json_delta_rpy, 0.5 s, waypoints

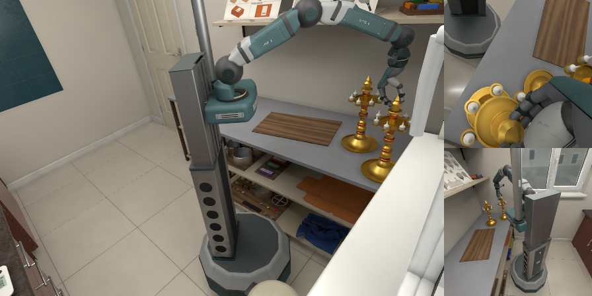R 697 28 354, 36 -48 -80, -49 63 -60, 30, tips 15 25 124, 21 70 126, 4 70 125. Base. Camera 244 -1036 865, -21 82 -53, 98 15 -15

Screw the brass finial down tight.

{"arm": {"position": {"x": 5.0, "y": 1.8, "z": 0.6}, "rotation": {"roll": 0.0, "pitch": -0.6, "yaw": -67.4}, "grip": 0.17, "thumb": {"thumb_x": 1.4, "thumb_y": 11.5, "thumb_z": -2.7}, "index": {"index_x": -0.4, "index_y": -10.7, "index_z": -3.0}, "middle": {"middle_x": 0.1, "middle_y": -5.7, "middle_z": -1.7}}, "base": {"forward": -0.1, "left": 0.0, "turn_left": 0.0}}
